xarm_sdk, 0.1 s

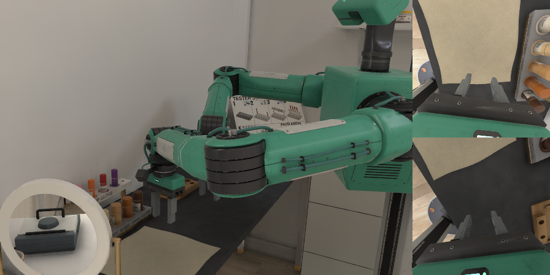R 486 -24 92, 1 0 -100, 82 -57 0, 47. L 600 132 89, 0 -1 -100, 82 -58 1, 47. Base. Camera 430 1083 567, 6 -96 -26, -100 -7 3
right.set_servo_cartesian([486.1, -23.6, 92.1, 179.8, -0.4, 55.2])
right.set_gripper_position(360)
left.set_servo_cartesian([599.7, 132.4, 89.3, 179.6, 0.5, 54.8])
left.set_gripper_position(361)
base.move(0.0, 0.0, 0.0)

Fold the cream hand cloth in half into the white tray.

right.set_servo_cartesian([486.1, -23.8, 92.2, 179.8, -0.5, 55.2])
left.set_servo_cartesian([599.7, 132.1, 89.4, 179.7, 0.4, 54.8])
base.move(0.0, 0.0, 4.7)
